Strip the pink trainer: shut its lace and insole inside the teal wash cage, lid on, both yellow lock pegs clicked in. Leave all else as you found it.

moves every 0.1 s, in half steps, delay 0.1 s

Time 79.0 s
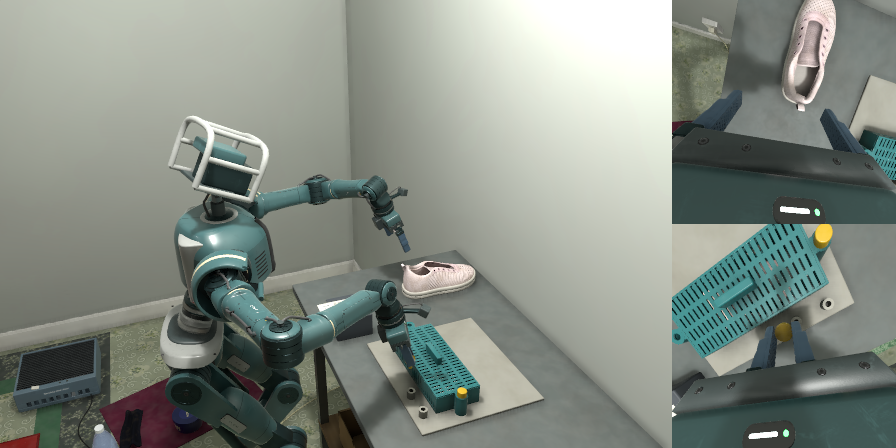C527 R539751553535594501503500400022e466696498 L542737673535593513535500406110e478711721

R498496611500480500500
R496498612502480499500
R496502612502480499500
R495508610500480500500
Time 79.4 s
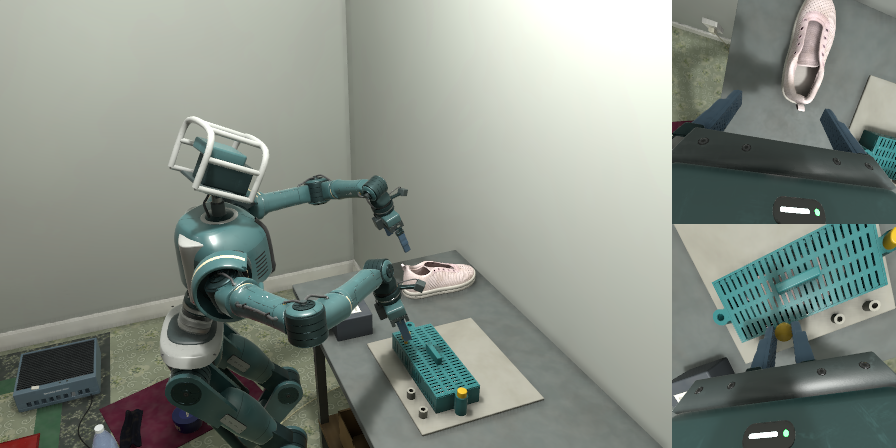C527 R538750579533594506519500402022e481690512 L542737673535593513535500406110e478711721

R497514601500482500500e550488562
R497520588500484500500
R497518568502488499500
R499516544502492499500
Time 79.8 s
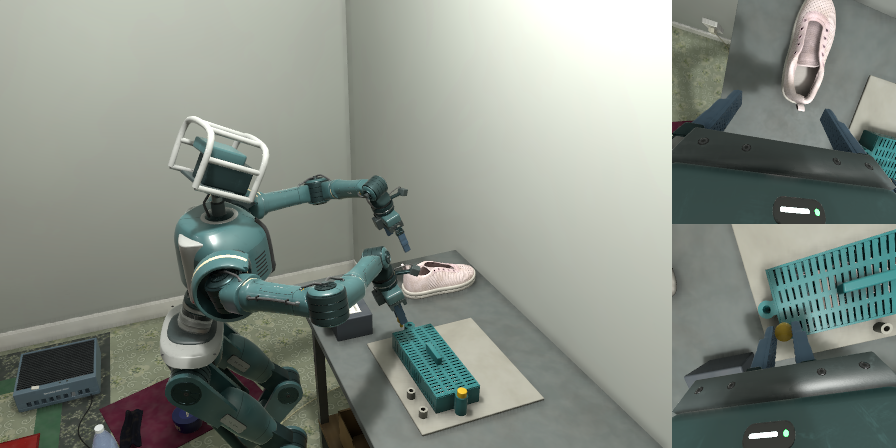C527 R537753597532594509529499404022e490689522 L542737673535593513535500406110e478711721

R499508523
R500502506499498498500
hold
hold
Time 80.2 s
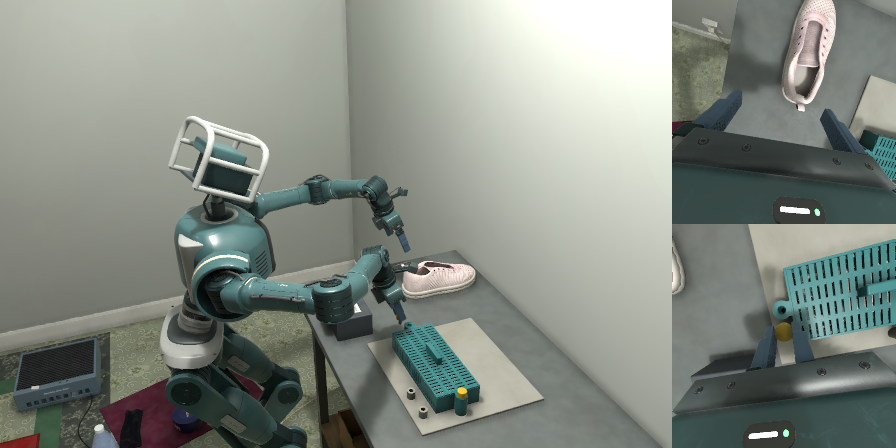C527 R537755601533594510532499405022e492690527 L542737673535593513535500406110e478711721

hold
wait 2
R514502504
R526502511
R533506513
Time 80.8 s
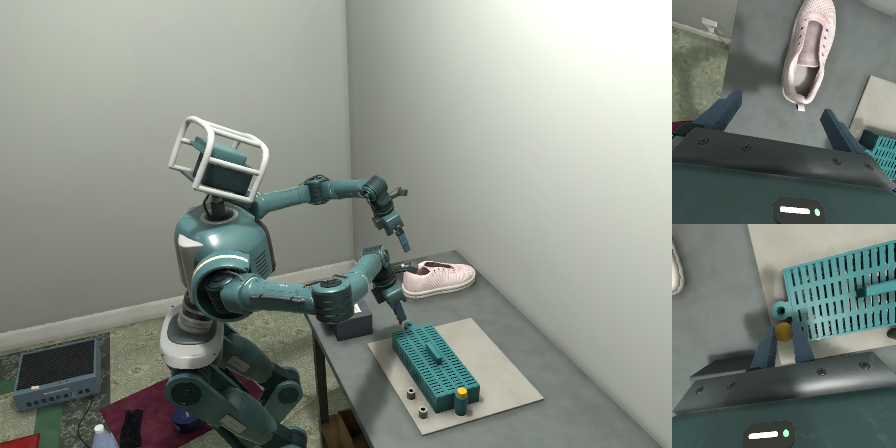C527 R538755601533594510532499405022e493690527 L542737673535593513535500406110e478711721

R528510510500498500500
R518514505
R507518502
R501520502
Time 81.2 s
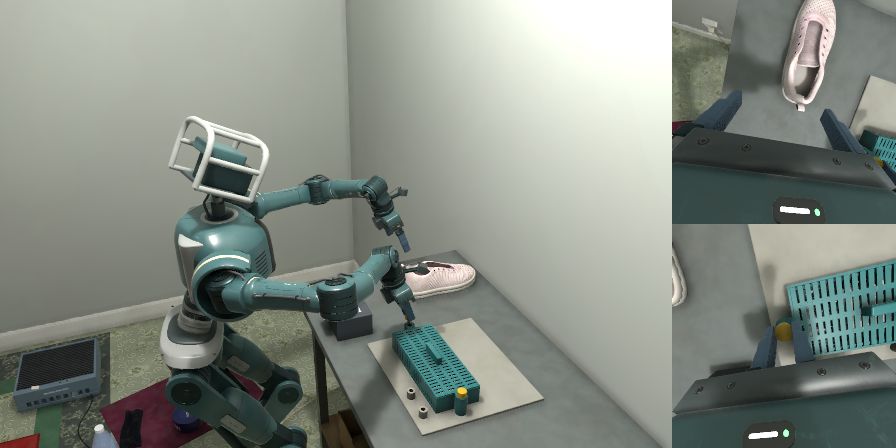C527 R543757603533594511533499406022e495692531 L542737673535593513535500406110e478711721

R500522500
R500524500
R500528500
R500530500
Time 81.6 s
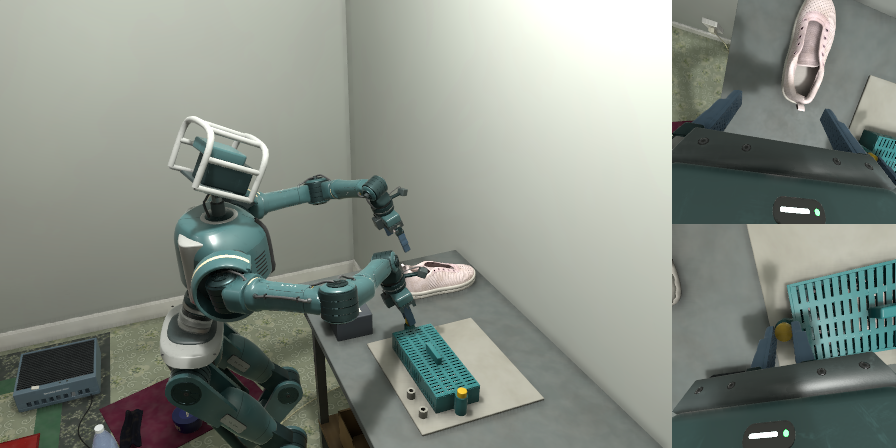C527 R544761604533594511533499405022e495694531 L542737673536593513535500406110e478711721

R499532498
R499528498
hold
hold
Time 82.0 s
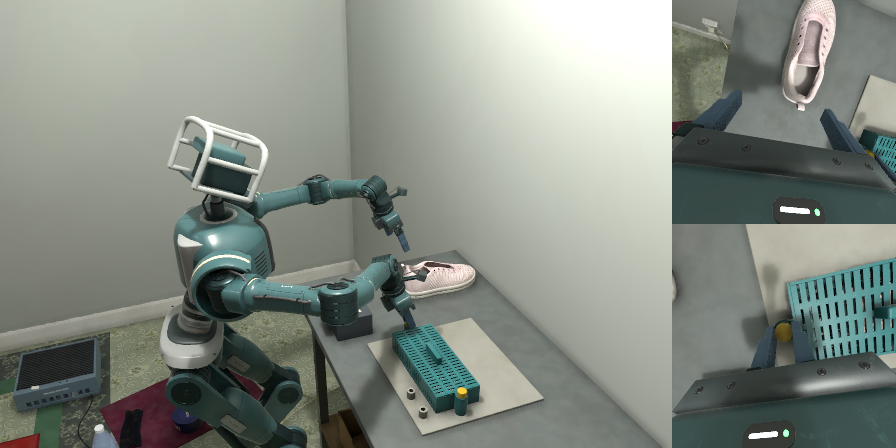C527 R544763604534593511533500405022e496695531 L542737673536592513535500406110e478711721

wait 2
R500520500499500502500
R500514500
R500508500500500500500
R500502500500500500516e501494504
hold
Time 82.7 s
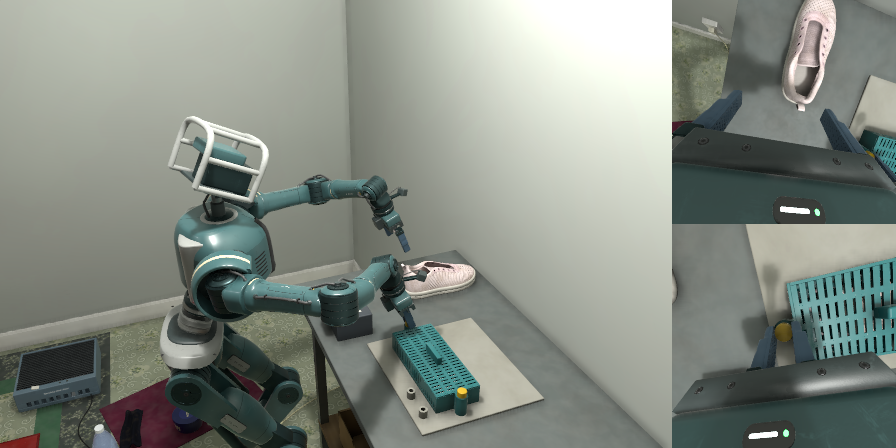C527 R544763604534593511533500405023e495694531 L542737673535593513535500406110e478711721

R500500500
hold
R499496498
R496486499
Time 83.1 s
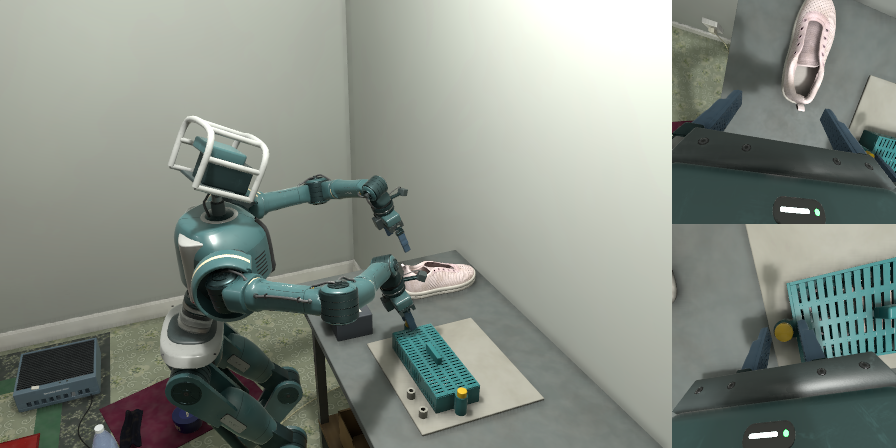C527 R544763604534593511533500405038e495694531 L542737673535593513535500406110e478711721

R491472498
R488452493
R483436486
R479430471
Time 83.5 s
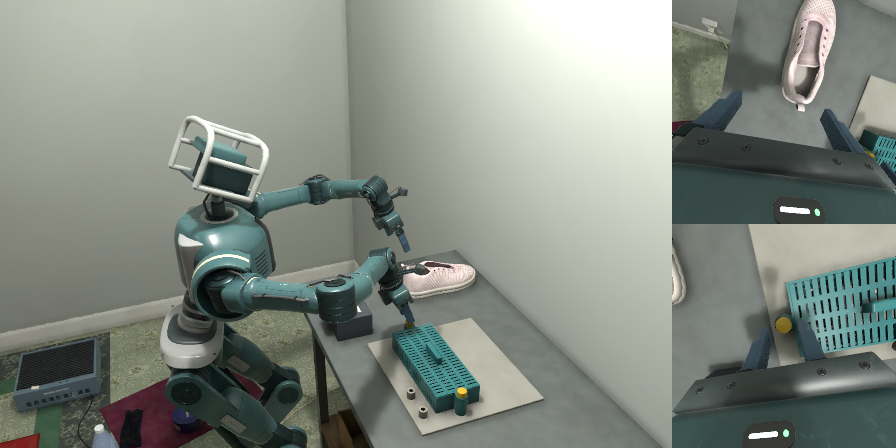C527 R541755603534593511533500406038e494691529 L542737673535593513535500406110e478711721

R477428457
R477428444
R477430438e451472448
R478436440e453478454
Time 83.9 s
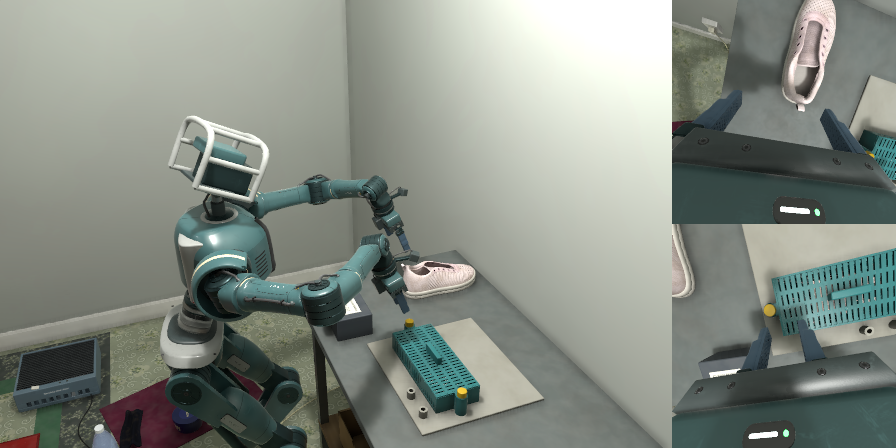C527 R536738591534593511533499406038e484684517 L542737673535593513535500406110e478711721

R481446449
R487458462
R490472474
R496486487
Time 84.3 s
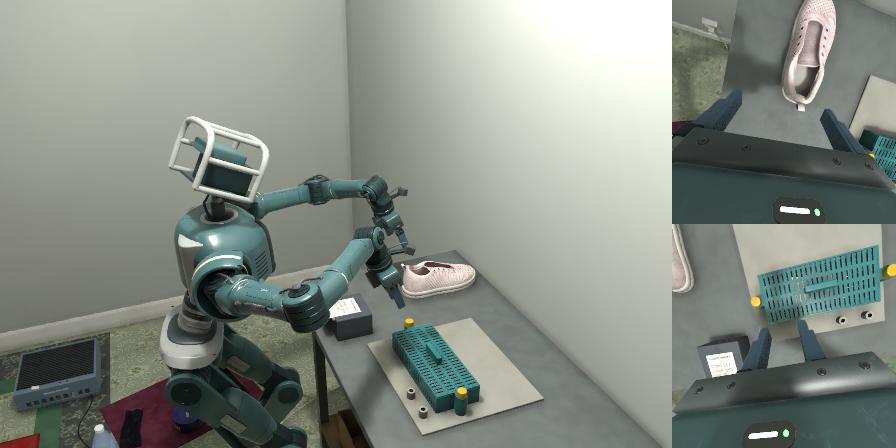C527 R533729583534593511533499406038e478683511 L542737673535593513535500406110e478711721

hold
hold
hold
hold
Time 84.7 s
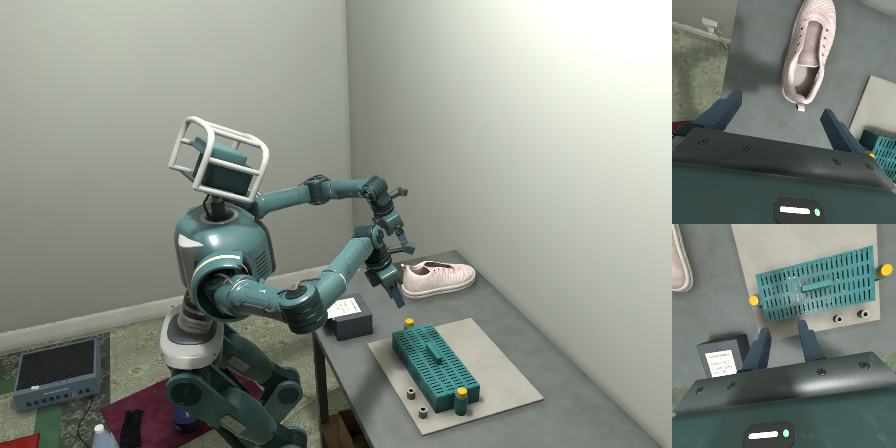C527 R533728582534593511533499406038e477683510 L542737673535593513535500406110e478711721

hold
hold
hold
hold
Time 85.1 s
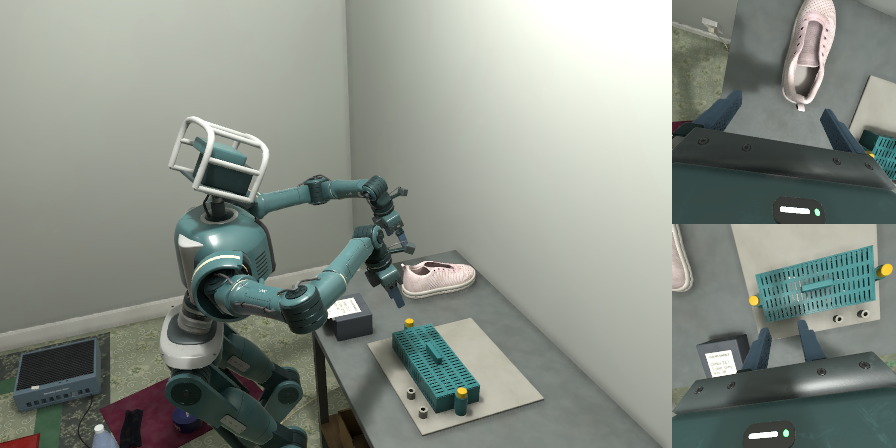C527 R533728582534593511533499406038e477683510 L542737673535593513535500406110e478711721

hold
hold
hold
hold
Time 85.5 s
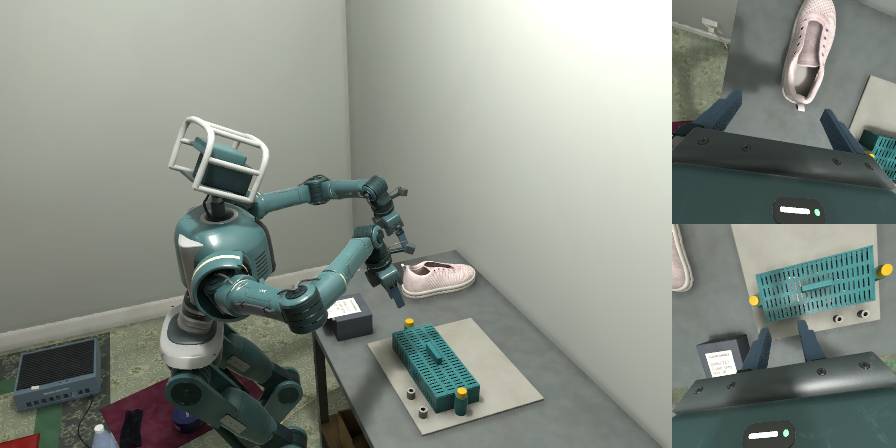C527 R533728582534593511533499406038e477683510 L542737673535593513535500406110e478711721

done
